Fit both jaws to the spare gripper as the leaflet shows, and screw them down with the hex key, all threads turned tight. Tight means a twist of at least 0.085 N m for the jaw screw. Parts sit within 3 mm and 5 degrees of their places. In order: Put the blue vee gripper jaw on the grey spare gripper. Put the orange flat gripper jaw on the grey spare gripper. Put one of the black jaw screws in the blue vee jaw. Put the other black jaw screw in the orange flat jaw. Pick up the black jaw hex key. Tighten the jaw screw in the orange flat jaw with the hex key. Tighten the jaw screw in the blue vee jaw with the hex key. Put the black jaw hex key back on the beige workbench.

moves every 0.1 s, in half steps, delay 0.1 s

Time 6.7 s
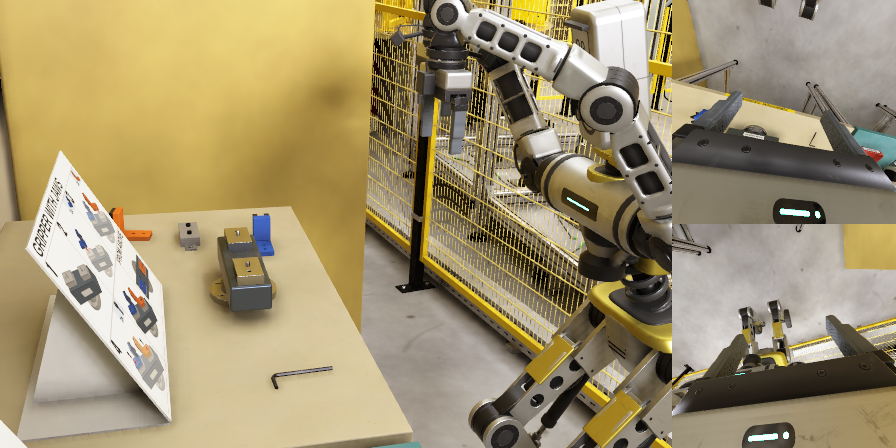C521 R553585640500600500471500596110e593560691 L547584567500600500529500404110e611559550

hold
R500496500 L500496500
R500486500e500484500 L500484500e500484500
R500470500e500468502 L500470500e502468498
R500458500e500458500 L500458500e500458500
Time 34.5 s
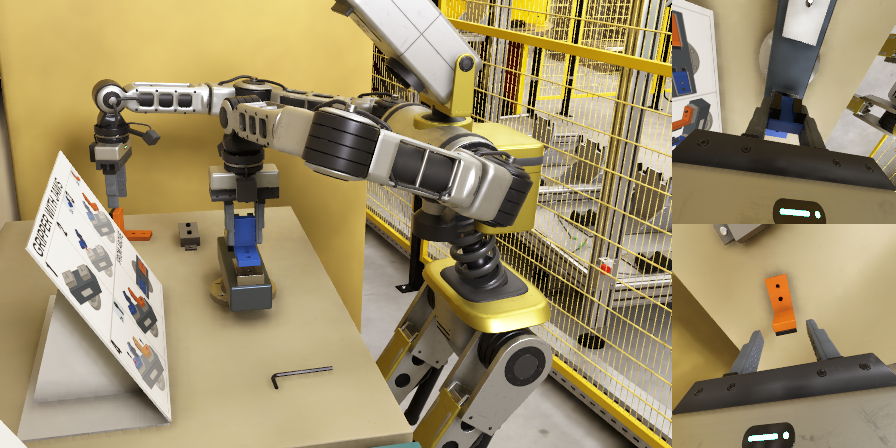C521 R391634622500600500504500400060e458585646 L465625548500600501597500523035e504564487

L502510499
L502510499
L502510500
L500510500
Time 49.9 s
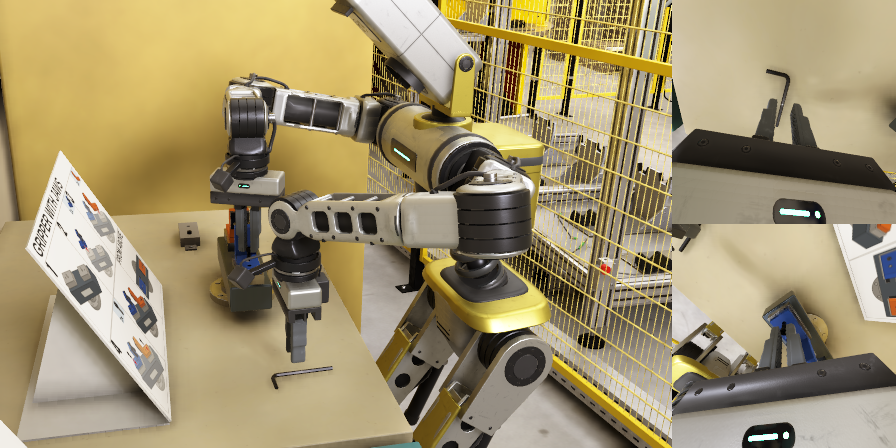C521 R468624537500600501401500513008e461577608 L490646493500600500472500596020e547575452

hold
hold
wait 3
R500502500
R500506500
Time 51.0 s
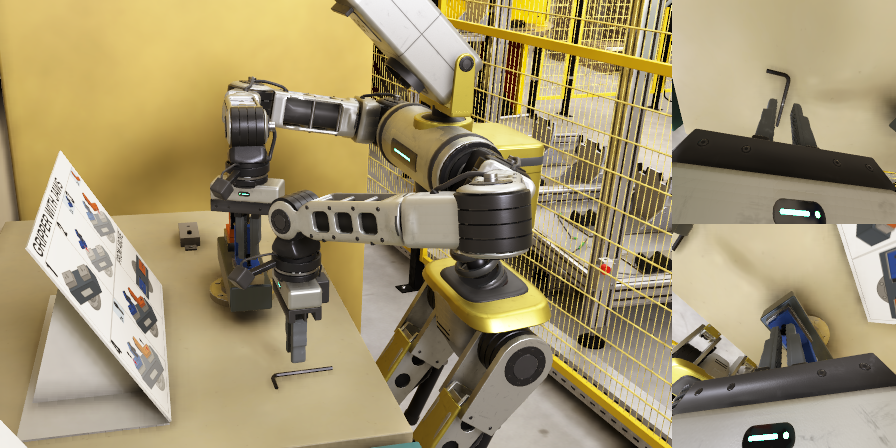C521 R468627537500600501401500514008e461578608 L490646493500600500472500596020e547575452

R500512500
R500512500
hold
R500500500
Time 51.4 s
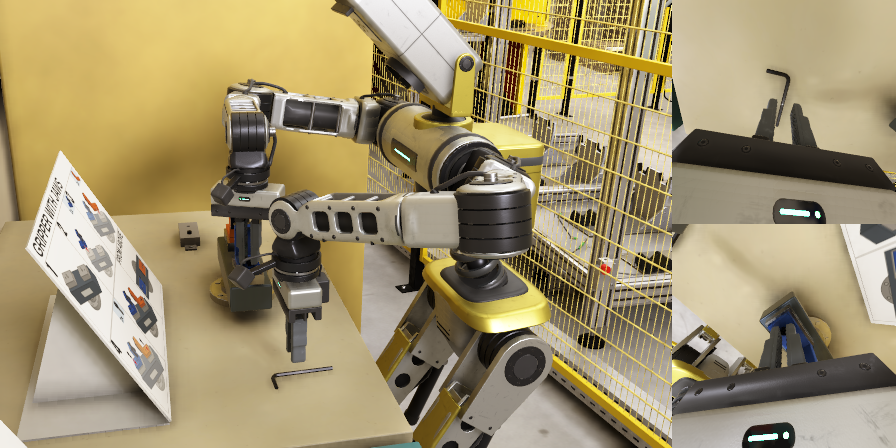C521 R468628537500600501401500514008e460579608 L490646493500600500472500596020e547575452

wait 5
R500500498500548500500
R500502498500598500500
R500502498500616500500
R500502498500616500500
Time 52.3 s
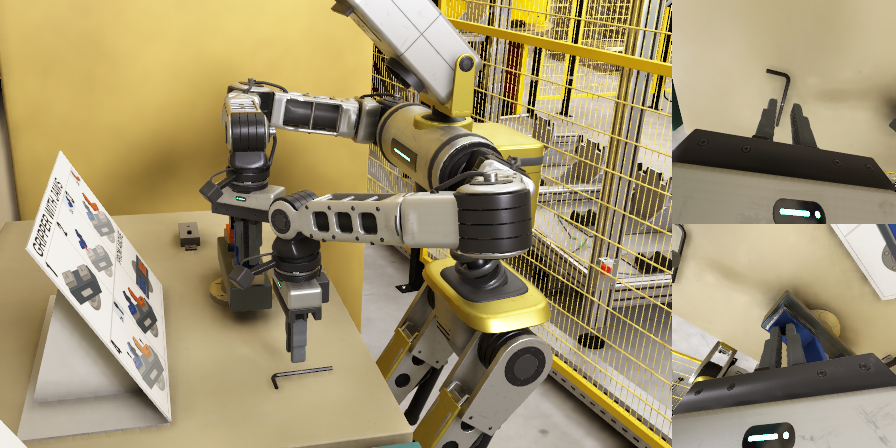C521 R468628537500600501412500548008e461578608 L490646493500600500472500596020e547575452

R500502498500616502500
R499502498500616502500
R498502500500616500500
R498502500500618500500
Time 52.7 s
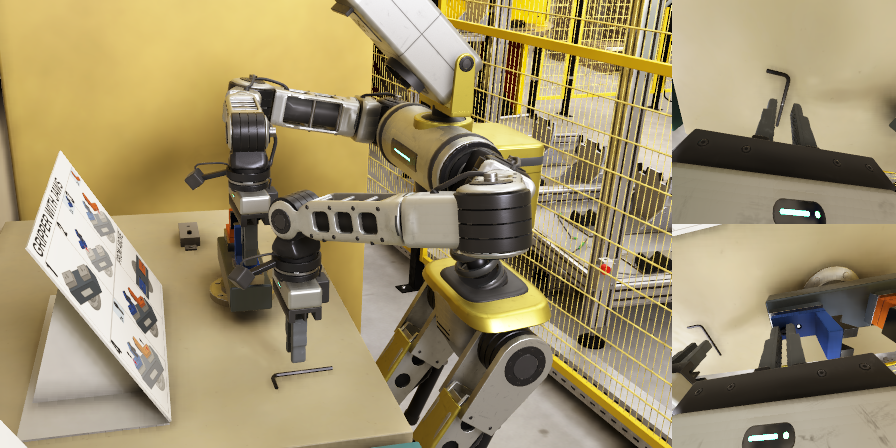C521 R468628537500600501481499598008e461577608 L490646493500600500472500596020e547575452

R498502500500618500500e503482503
R498502500500616500500
R498502500500616500500
R498502500500618500500
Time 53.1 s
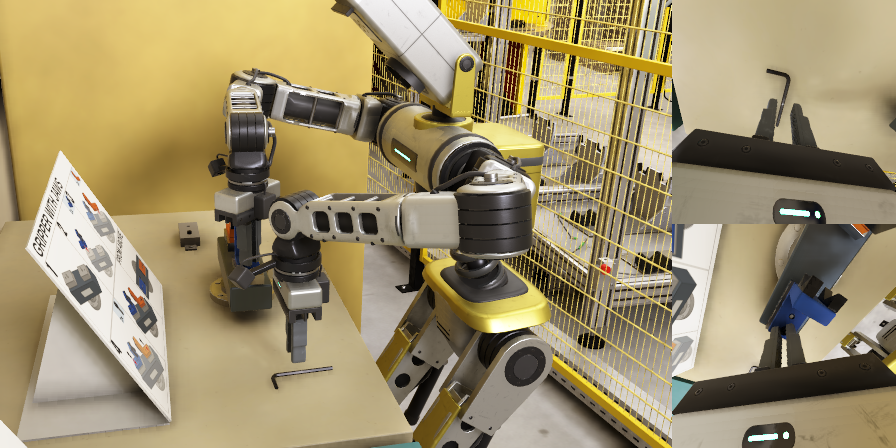C521 R468628537501600500564500577008e462573609 L490646493500600500472500596020e547575452

R498502500500618500500
R500502500500616500500
R500502500500616500500
R500502500502618500500e509476498
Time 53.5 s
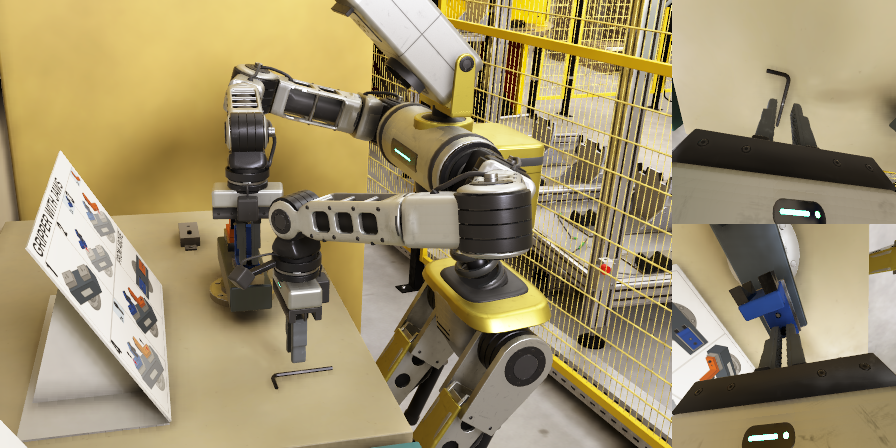C521 R468629537500600499600500499008e462571609 L490646493500600500472500596020e547575452

R500502500502618500500
R500502500500616500500
R500502500500616500500
R500502500500616500500
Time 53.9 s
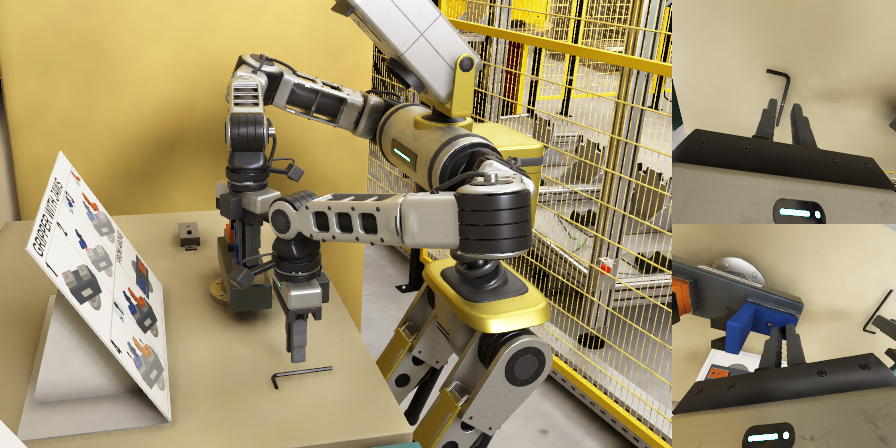C521 R468629537500600500562500422008e464566609 L490646493500600500472500596020e547576452

R500502500500616500500
R502502500500616500500
R502502500500618500500
R502502500500618498500e516470494
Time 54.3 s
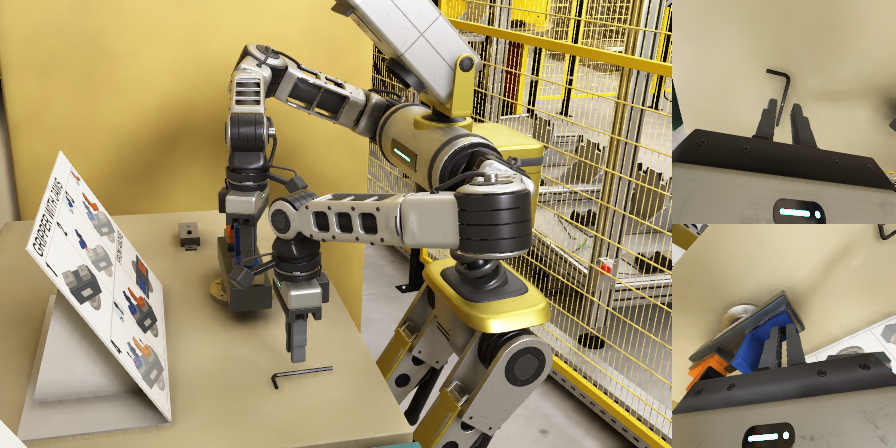C521 R468629537500600500490500401008e466561608 L490646493500600500472500596020e547576452

R502502500500616500500
R500500500500608500500
R500498498500568498500
R500496498
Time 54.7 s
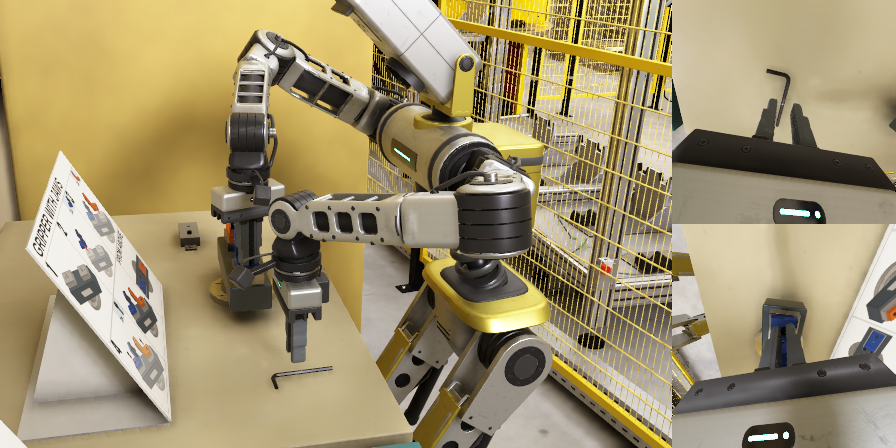C521 R468629537500600500412500453008e469555607 L490646493500600500472500596020e547575452

hold
hold
R500496498500500500514
hold
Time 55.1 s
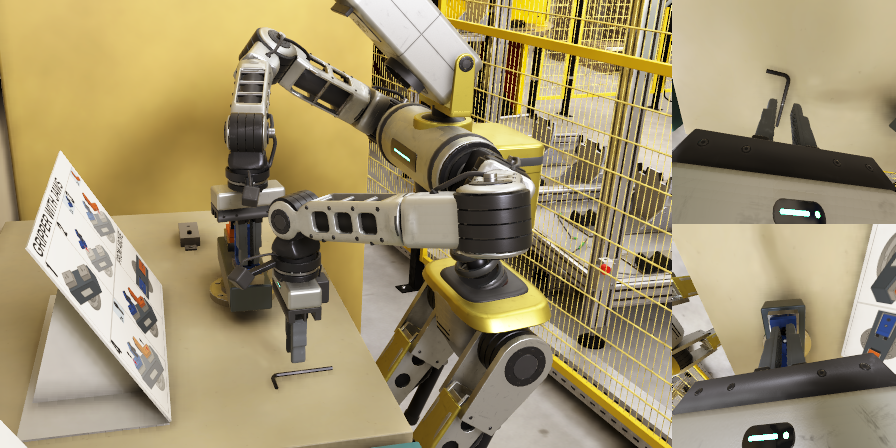C521 R468629537500600500408500462008e470555606 L490646493500600500472500596020e547575452

hold
R500500502
hold
hold
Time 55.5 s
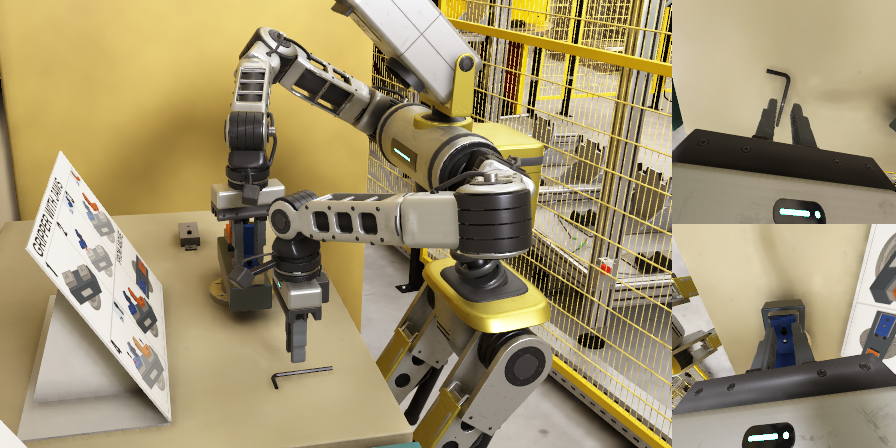C521 R468628537500600500407500462022e470554606 L490646493500600500472500596020e547575452

hold
R500486500
R500466500500496500500
R500436502500472500500
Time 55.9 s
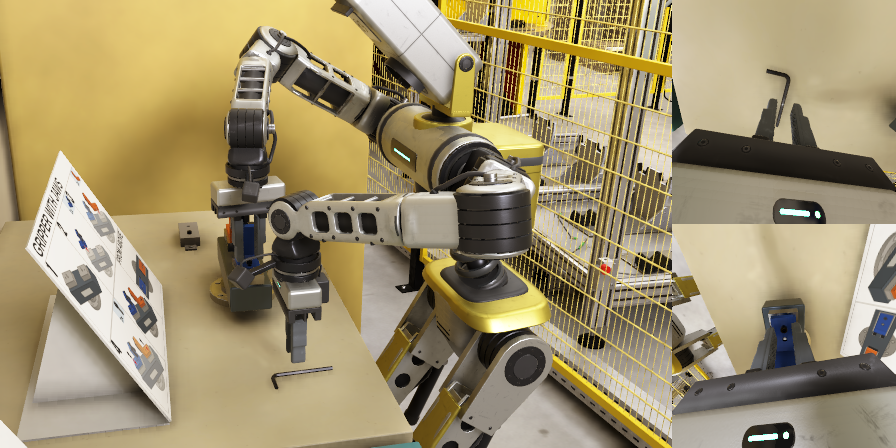C521 R468626537500600500408500462022e470554607 L490646493500600500472500596020e547575452

R496418507500446500500
R484430531500434500500
R471454557500430500500
R458478584500426500500
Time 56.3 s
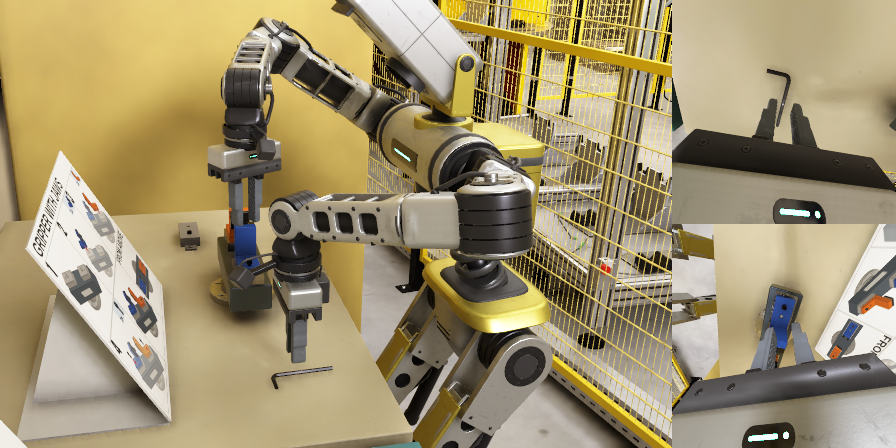C521 R466611542500600500430500428022e471551612 L490646493500600500472500596020e547575452

R451494603500422500500
R447500610500420500500
R447502610500418500500
R447502610500418500500
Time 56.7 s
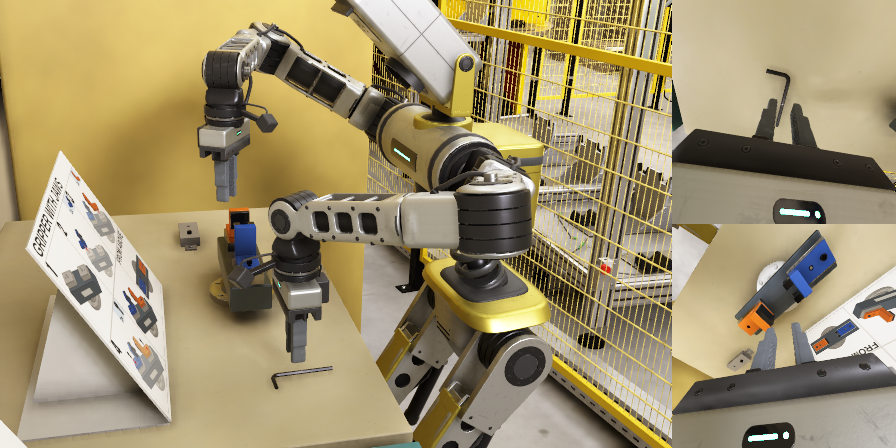C521 R455609564500600499482499402022e466555633 L490646493500600500472500596020e547575452

R445502612502418500500
R445508610502416500500
R448520607502414500500e515536578
R451538603502410500500e517542572
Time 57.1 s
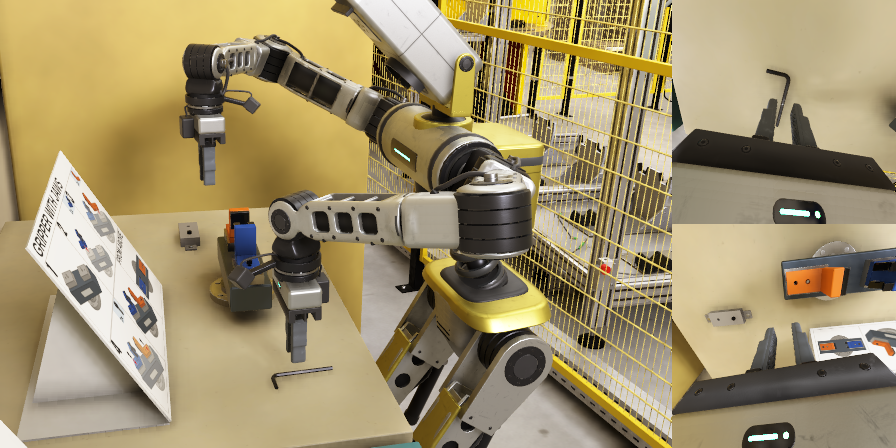C521 R442610588500600499543499410022e466563654 L490646493500600500472500596020e547575452

R455558596502408500500e517546564
R458578582500410500500e515550553
R466592570500412500500e514550543
R473596557500420500500e511546532
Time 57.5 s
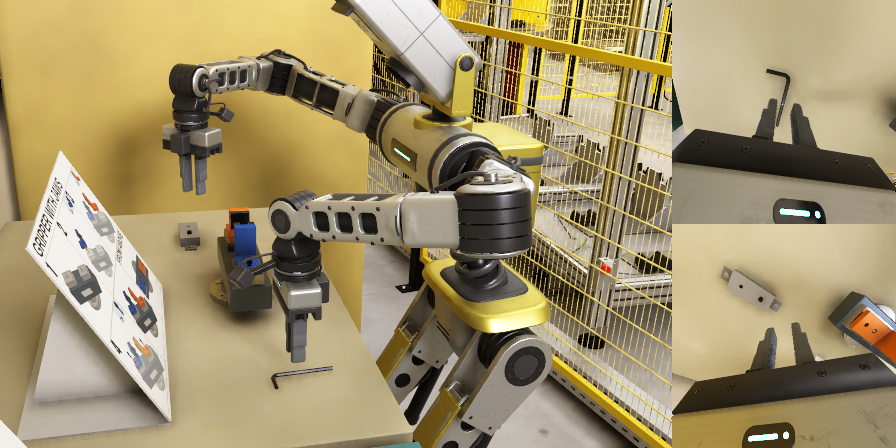C521 R433625608500600499590499457022e469573668 L490646493500600500472500596020e547575452

R478588544500430500500e509538523
R484566531500450502500
R491540520501468502500
R496518509
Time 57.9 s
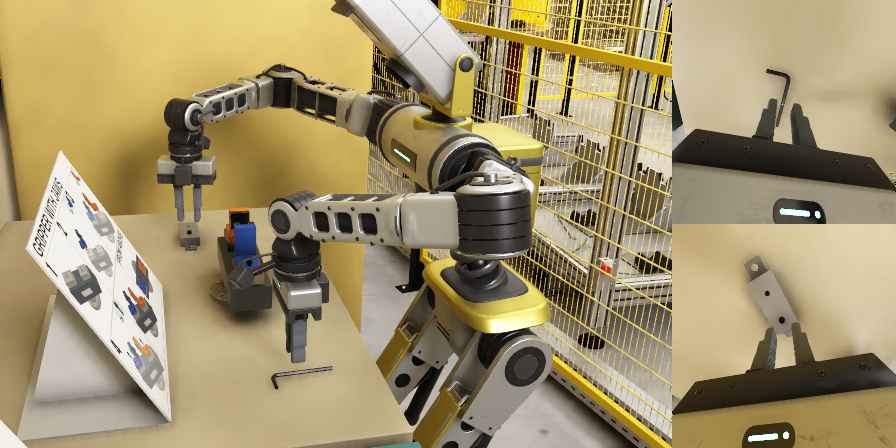C521 R428642616500600500600500502022e471582674 L490646493500600500472500596020e547576452

R498506501500496500500
hold
R500498498
hold
hold
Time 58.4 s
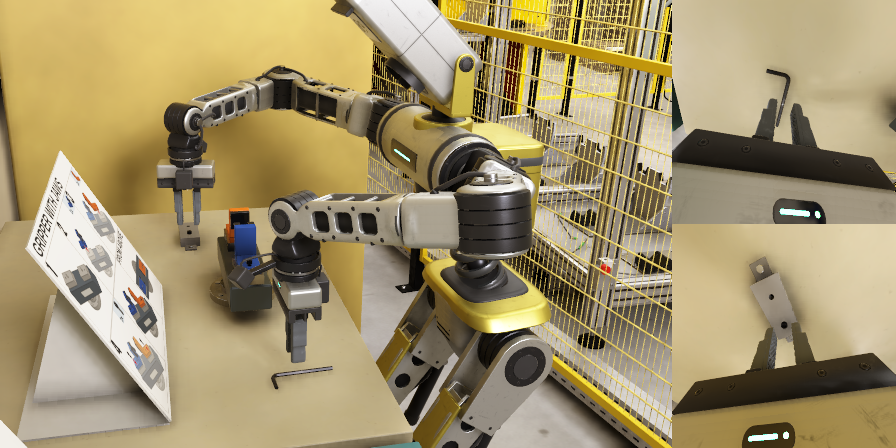C521 R428643617500600500600500506022e472583674 L490646493500600500472500596020e547576452

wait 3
R500512500
R500522500500500500497
R502526500
R502522500
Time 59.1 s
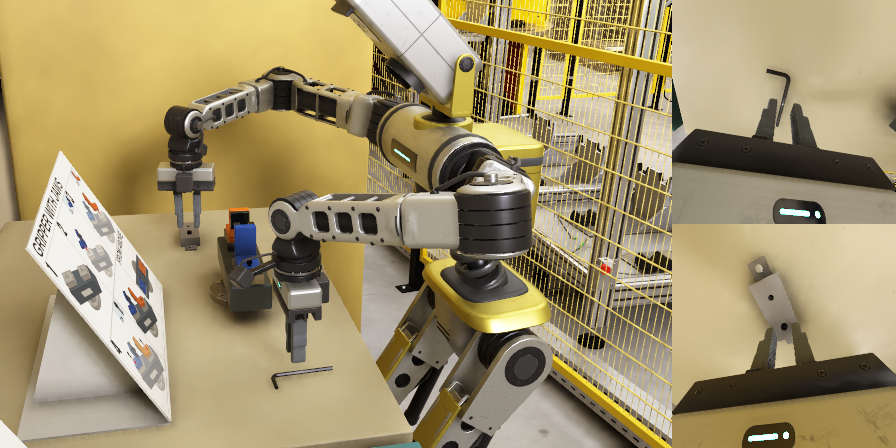C521 R428645617500600500600500506021e471583674 L490646493500600500472500596020e547576452

hold
R500504502
R500500500500500500481
R500500500
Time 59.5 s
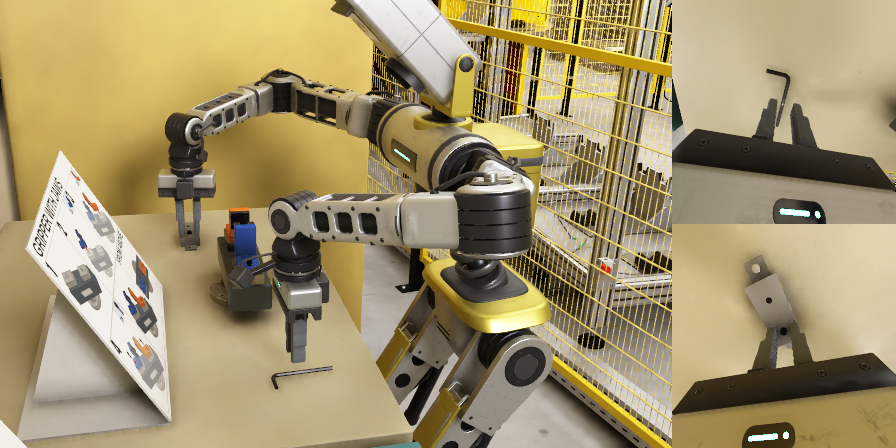C521 R428648617500600500600500506019e471584674 L490646493500600500472500596020e547576452

hold
hold
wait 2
R500490500
R500480500
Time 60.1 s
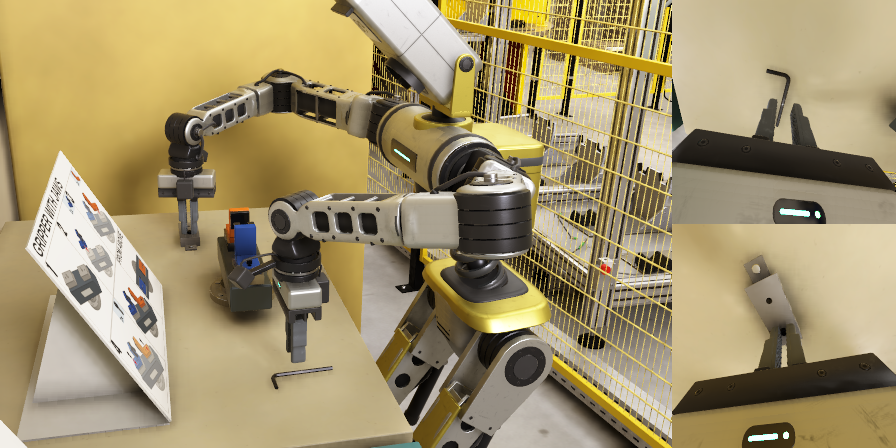C521 R428648617500600500600500506009e471584674 L490646493500600500472500596020e547576452

R500472500
R503466497500496500500
R510460486500474500500
R519458476500446500500
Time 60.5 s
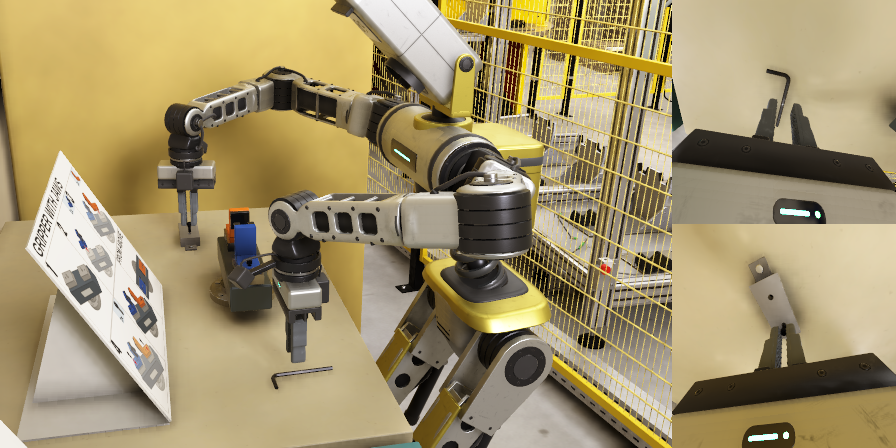C521 R428643617500600500600500507009e472583674 L490646493500600500472500596020e547576452

R527464466500422500500e495480488
R534472457500406500500
R537476454500400500500
R536476456500400498500
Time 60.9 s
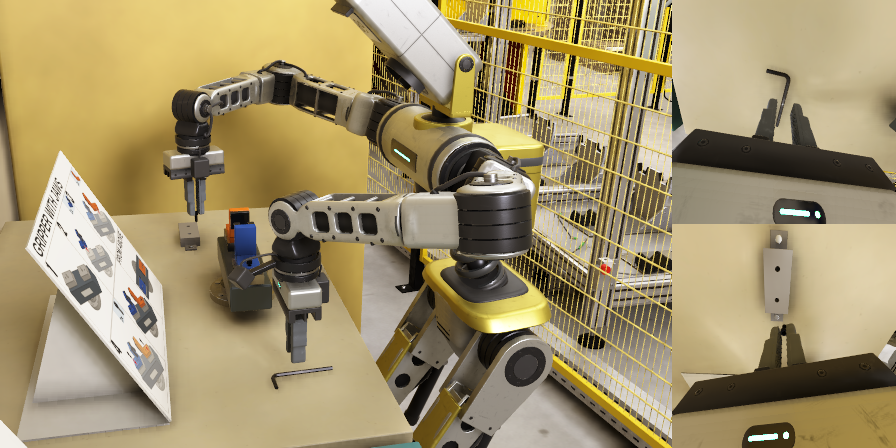C521 R434635610500600500581500558009e471579672 L490646493500600500472500596020e547576452

R536476456500400498500
R536476456500398500500
R536476456500398500500e487488476
R537476454500400500500e487484472
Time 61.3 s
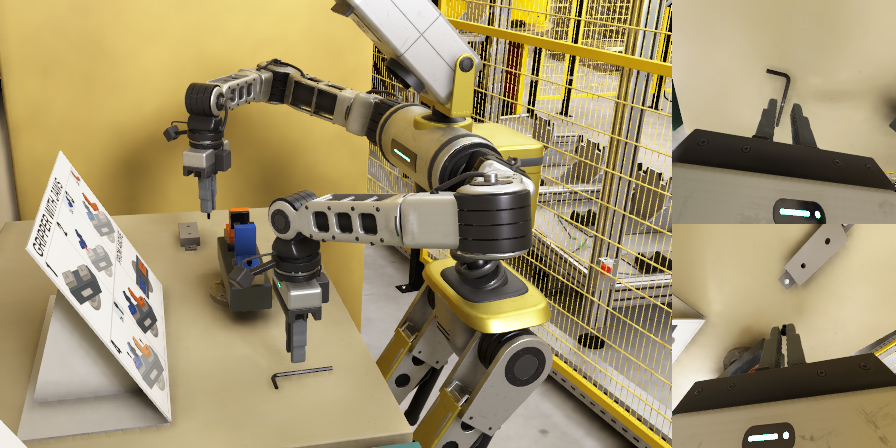C521 R442629600500600500518500598009e468578667 L490646493500600500472500596020e547576452

R537476454500400500500e486486467
R536476456500398500500e486490467
R534474455500400498500e486488466
R534476457500402498500
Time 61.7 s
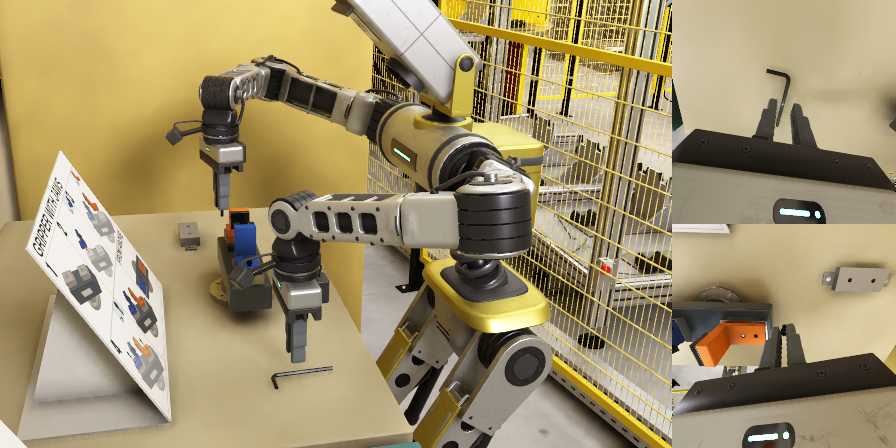C521 R450624590499600500444499583009e465575661 L490646493500600500472500596020e547575452

R530488464500416500500
R521500472500436500500
R512516485498464500500
R504524493
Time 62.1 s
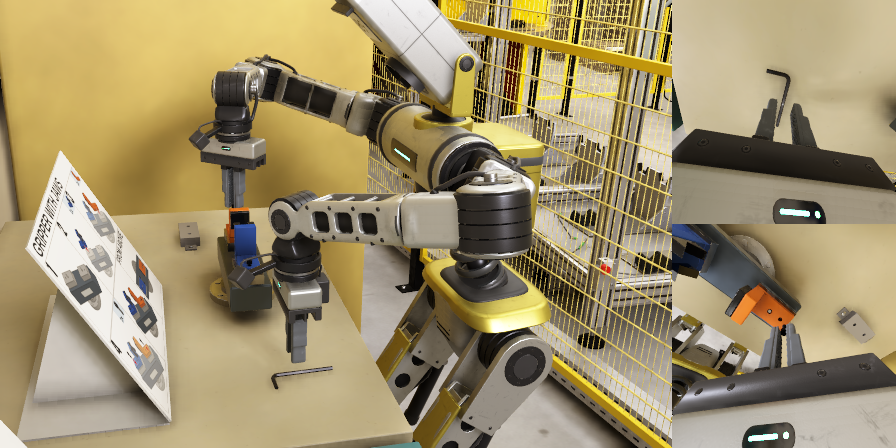C521 R457621582500600501406500534009e462574653 L490646493500600500472500596020e547575452

R500520500
hold
R500500500
hold
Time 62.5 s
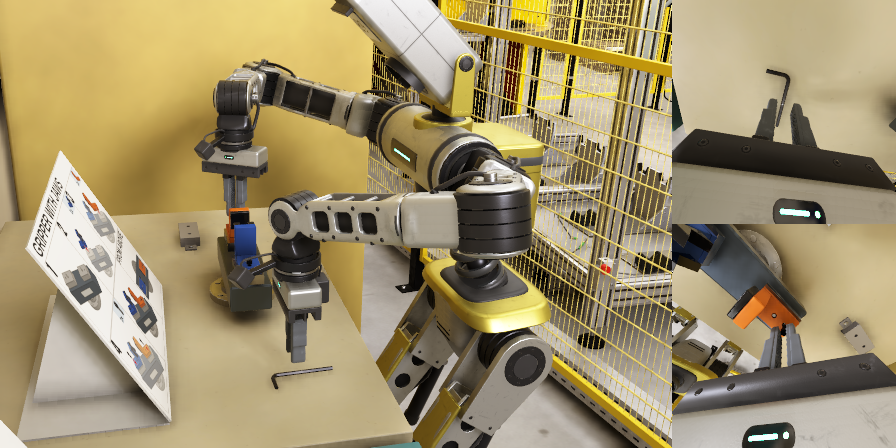C521 R457625581500600500404500529009e462576653 L490646493500600500472500596020e547575452

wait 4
R500502500
R502508500
R502512500
R500512500
R500512500
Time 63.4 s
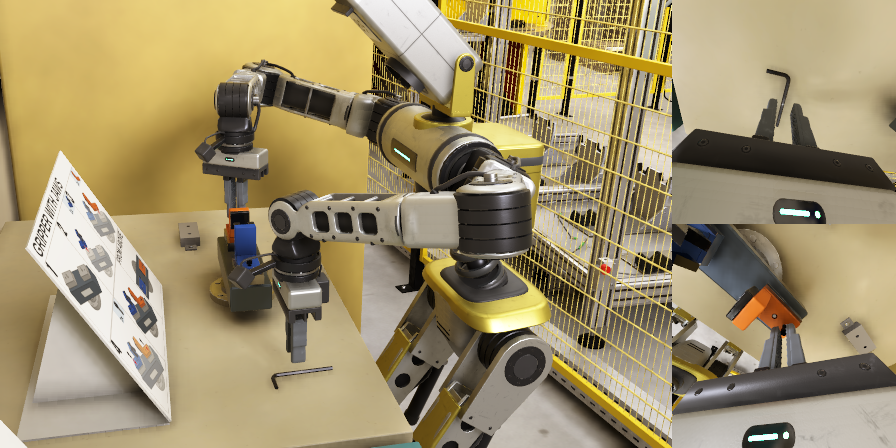C521 R457626581500600500404500530009e462577653 L490646493500600500472500596020e547575452

R500512502
R500510502
R500510500
hold
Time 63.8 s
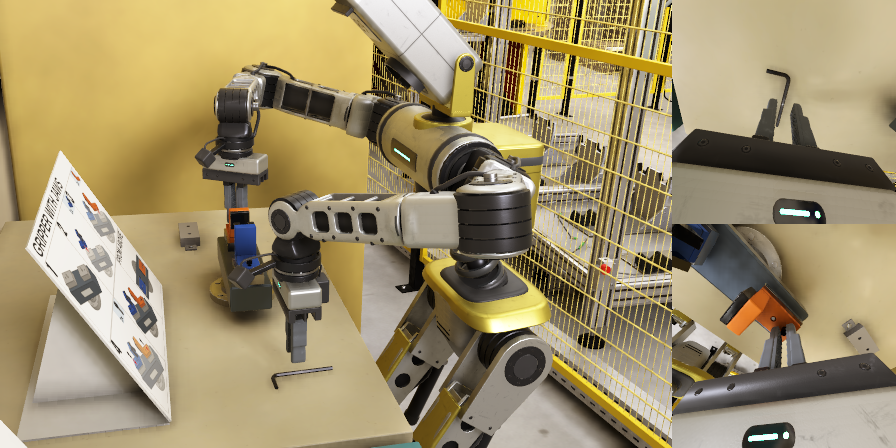C521 R457628582500600499404500530009e461578654 L490646493500600500472500596020e547575452

R500500500
hold
hold
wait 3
R500500500500548500500
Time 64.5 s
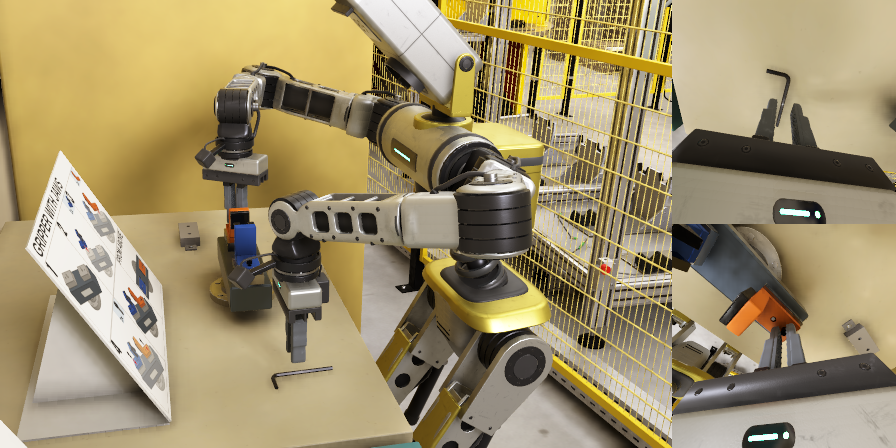C521 R457628582500600500404500530009e461578654 L490646493500600500472500596020e547575452

R500502500500598500500
R500502500500616500500
R500502500500616498500e502486499
R500502500500616498500
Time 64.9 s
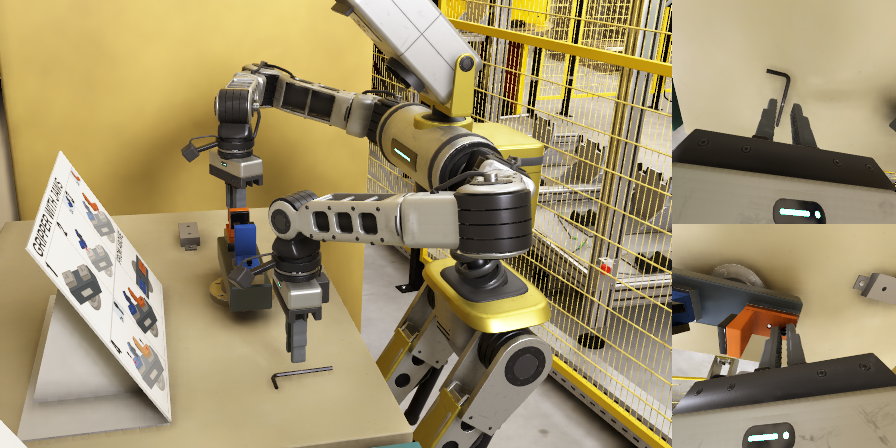C521 R457628582500600500445500584009e461577654 L490646493500600500472500596020e547575452

R500502500500618500500
R498502500500618500500
R498502500500616500500e503484497
R498502500500616500500
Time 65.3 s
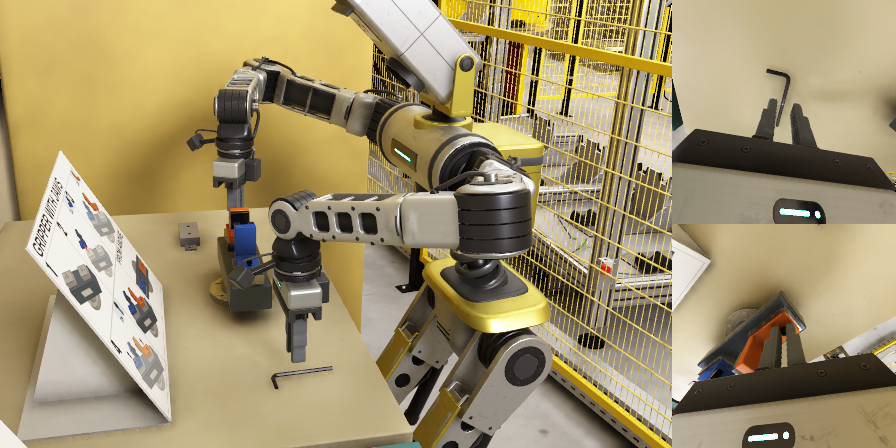C521 R457628582500600500530500595009e462575654 L490646493500600500472500596020e547575452

R498502500500616500500
R498502500500618500500
R498502500500618500500e504482499
R498502500500616500500
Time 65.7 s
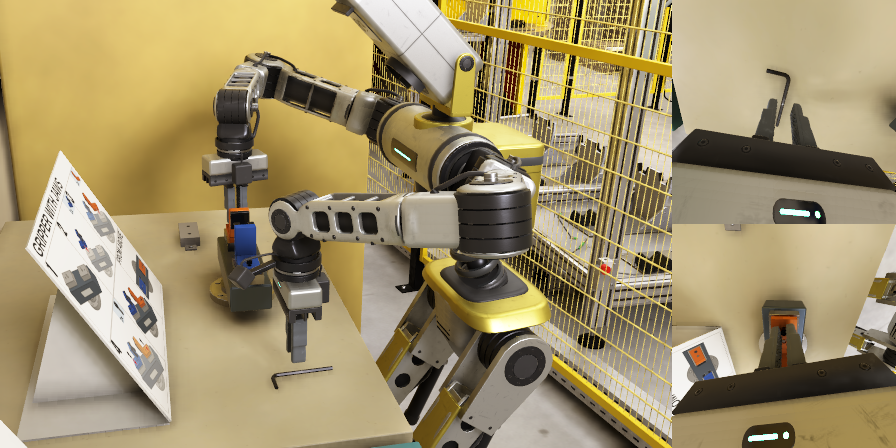C521 R457628582500600500593500537009e463572654 L490646493500600500472500596020e547575452

R500502502500616500500
R500502502500618500500
R500502502502618500500e505482497
R500502502502616500500
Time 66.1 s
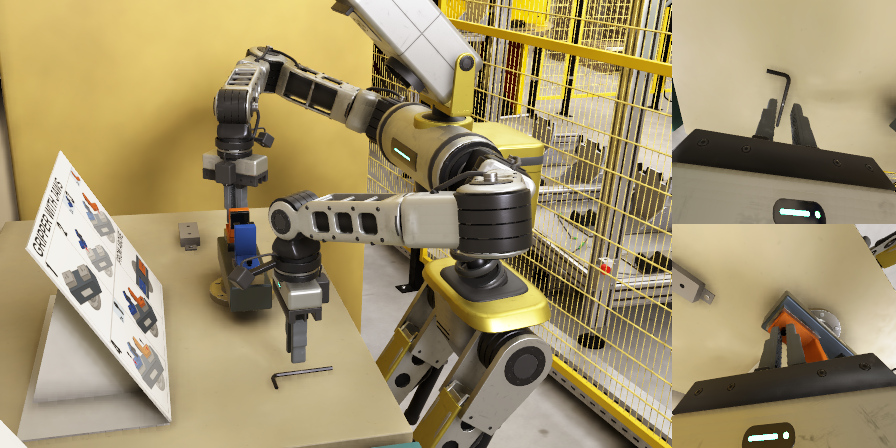C521 R457628582500600500587500451009e464569654 L490646493500600500472500596020e547575452

R500502502500616500500
R500502502500618500500e507482498
R500502502500618500500
R500502502502616499500
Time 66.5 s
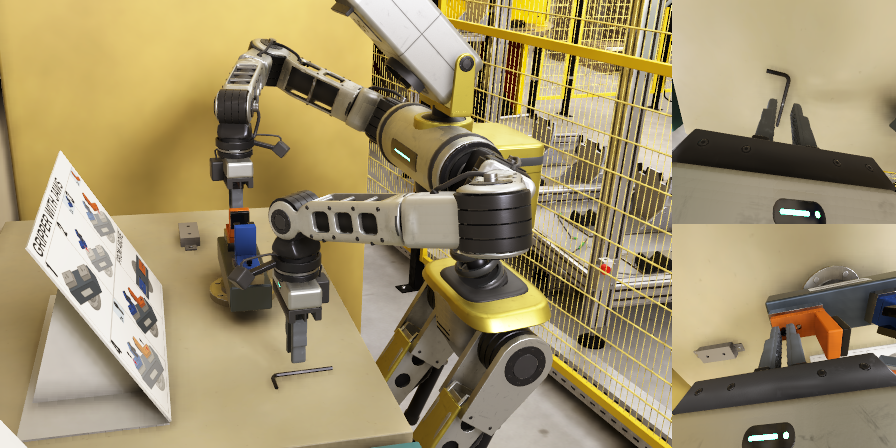C521 R457628582500600499517499401009e465565653 L490646493500600500472500596020e547575452

R500502500500616498500
R502502500500618500500e508478494
R502502500500616500500
R502502500500616498500
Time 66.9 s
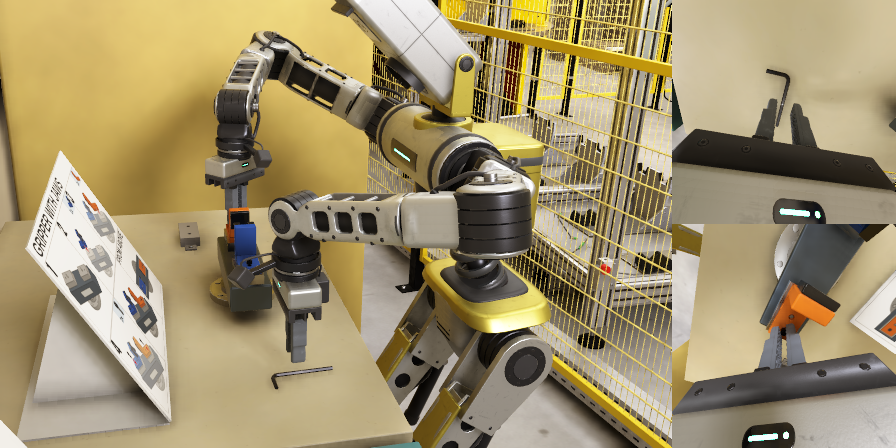C521 R457629582500600500434499425008e466561652 L490646493500600500472500596020e547575452

R502500500500608498500
R502498500500568500500
R502496500500524500500
hold
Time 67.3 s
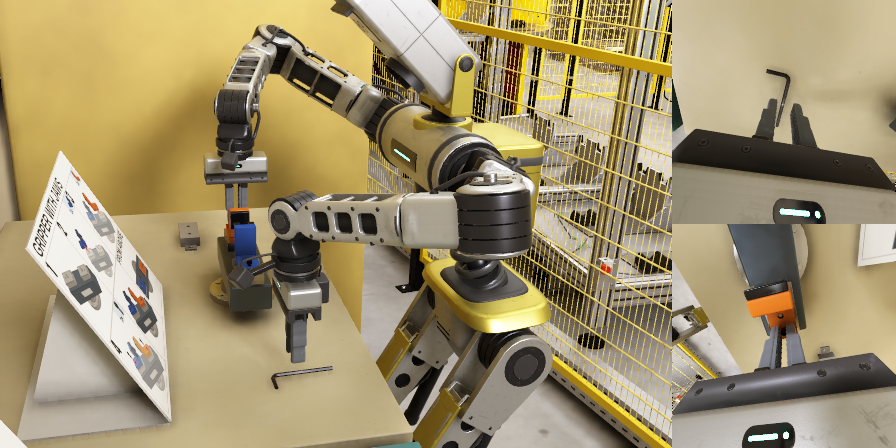C521 R457629582500600500402500478008e468558652 L490646493500600500472500596020e547576452

hold
R500500500500500500500
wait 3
R502500500500500500513
hold
hold
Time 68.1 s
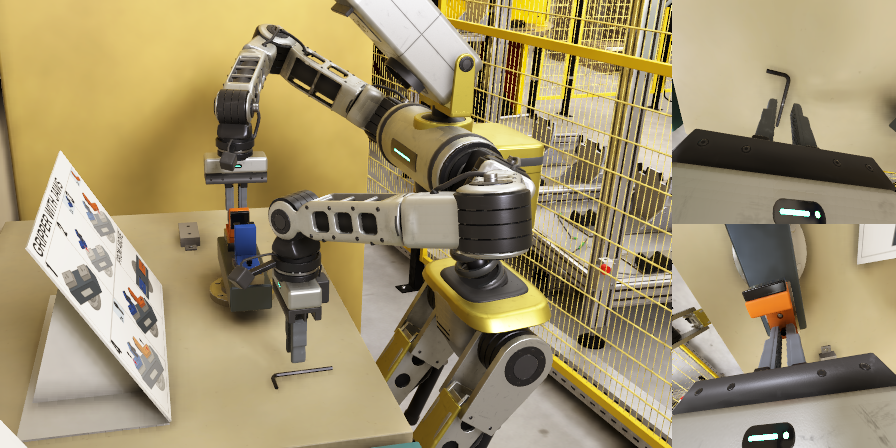C521 R457629582500600500402500479014e468558652 L490646493500600500472500596020e547575452

hold
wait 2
L502516500500500500497
L502532500
L502536500
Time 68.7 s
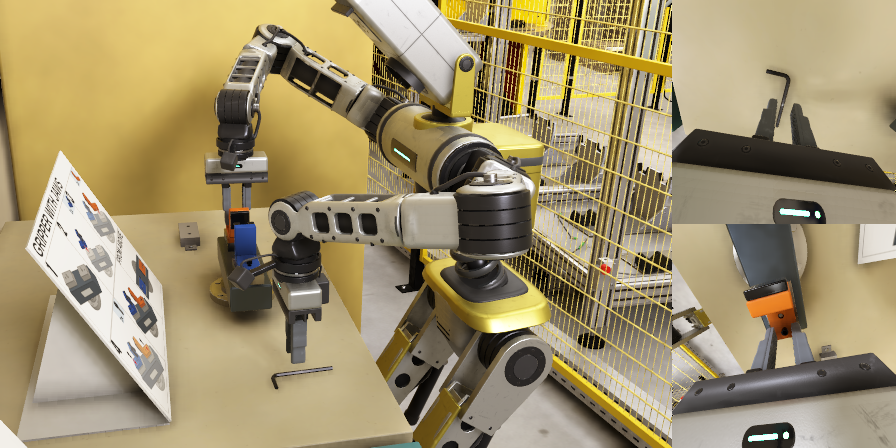C521 R457629582500600500402500479021e468558652 L490647493500600500472500596020e547576452

L502530500
L501518502
hold
L500500500
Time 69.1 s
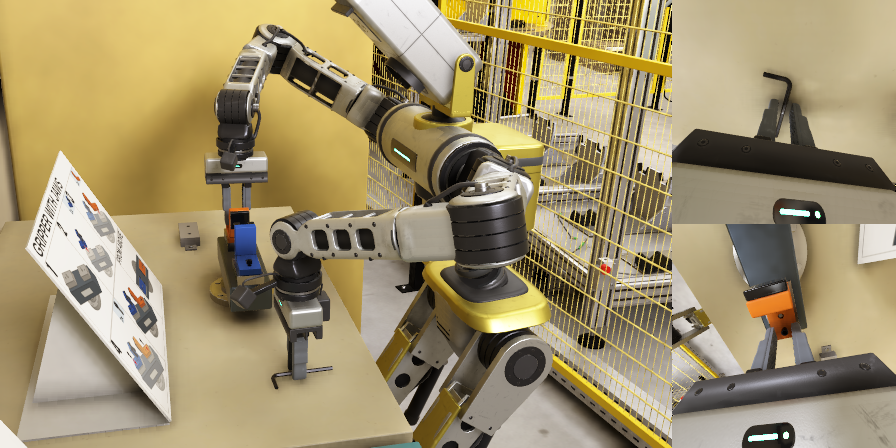C521 R457629582500600500402500479021e468558652 L490654493500600500472500596017e546578452

L500500500500500500483
hold
hold
hold
hold
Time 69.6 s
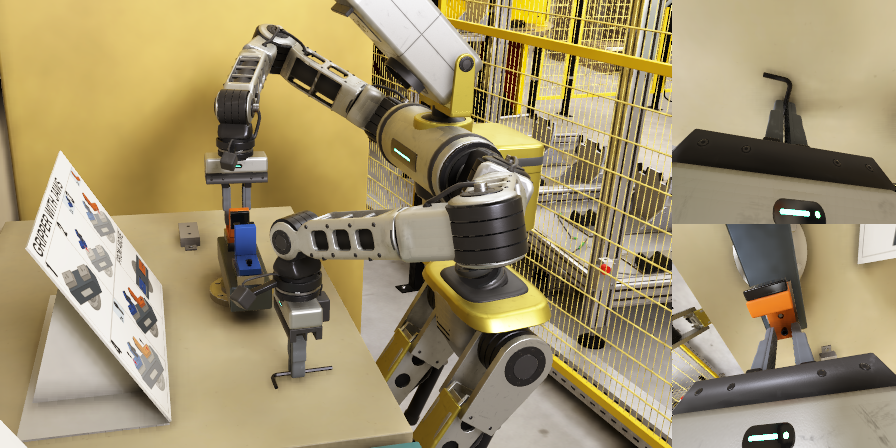C521 R457629582500600500402500479021e468558652 L490654493500600500472500596004e546578452

hold
R500478498500496500500 L500484500
R500454494499486504500 L500468502500502502500
R503428478493456521500 L494446515498516508500
R510408461483422535500 L486428531498532516500
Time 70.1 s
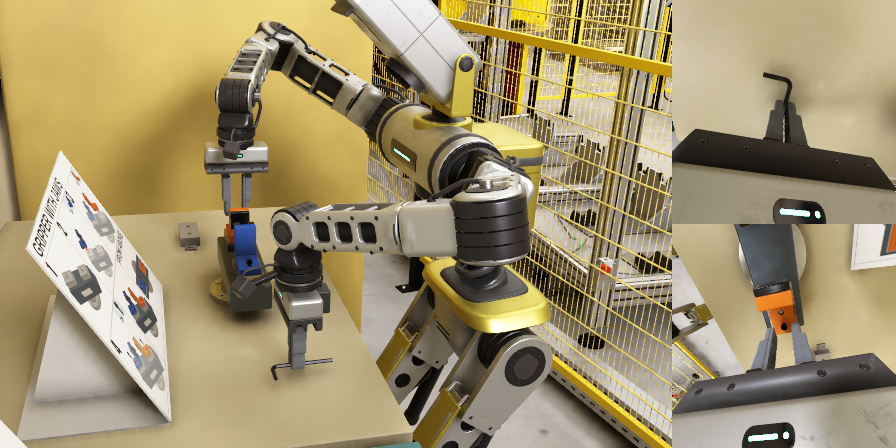C521 R457622580497600498405496470021e469556652 L490649494499600500474500597004e547577452

R516398444474404539500 L477414550498550524500e505466505
R522398431468400535500 L471408565500566533500e504468507
R529398427460400527500 L469404575505572536500e507474506
R533398426456400520503 L470402577512574536500
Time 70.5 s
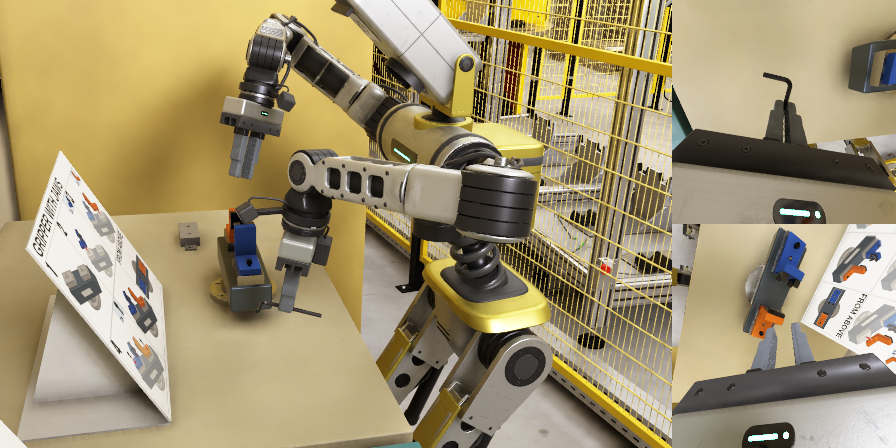C521 R462599567481593468452463421021e473553656 L484630506478598503516500599004e548571453

R534408432454404511500 L471400581516574533500
R534426440458412504500 L473402580521572532500
R527466457465434499500 L475402580526572529500
R520504472476456496500 L480404579527572525500
